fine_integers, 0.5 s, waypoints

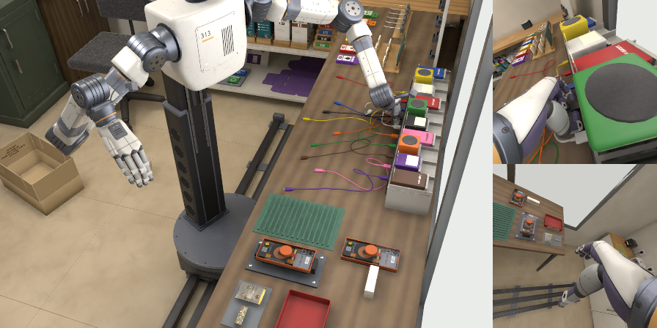R 360 -479 371, 0 0 -100, 100 0 0, 96, tips 15 -12 123, 21 106 124, 4 106 125, -13 107 122, -28 104 102. L 487 551 30, 24 21 -95, 55 -83 -5, 11, tips 15 -29 106, 18 -65 109, 6 -45 63, -11 -43 56, -22 -42 51. Base. Camera 1320 -882 1237, -58 47 -66, 67 74 -6
35962,-47929,37144,-22209,-22219,-12,9600,1496,-1204,12306,2110,10565,12424,396,10633,12532,-1254,10669,12163,-2812,10437,10222,48676,55052,2983,-28517,-8429,-4440,1116,1459,-2889,10626,1782,-6472,10855,628,-4539,6251,-1052,-4273,5632,-2176,-4185,5115,0,0,0

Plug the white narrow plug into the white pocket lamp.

35960,-47908,37177,-22210,-22225,-4,9600,1492,-1200,12307,2112,10562,12425,393,10631,12533,-1256,10666,12164,-2813,10435,10224,46835,54247,5535,-29714,-5158,-4585,1151,1661,-2823,10625,1756,-6579,10754,627,-4366,7329,-1040,-4007,6459,-2077,-3904,5865,-3,8,2
